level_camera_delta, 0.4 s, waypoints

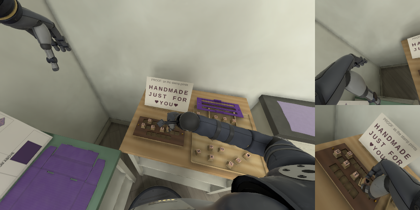R 64 578 326, -12 99 -7, -16 5 99, 5, tips 16 33 124, 16 60 125, 7 45 63, -10 42 56, -22 41 51. L -300 191 356, 0 100 0, 21 0 -98, 96, tips 15 12 123, 21 -106 124, 4 -106 125, -13 -107 122, -28 -104 102. Base. Camera 666, 0 77 64, 100 0 0

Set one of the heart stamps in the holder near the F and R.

R401513499495541511495t502516495i503485495m500500500r500500500l501499501 L500500499500500500500 B500500500
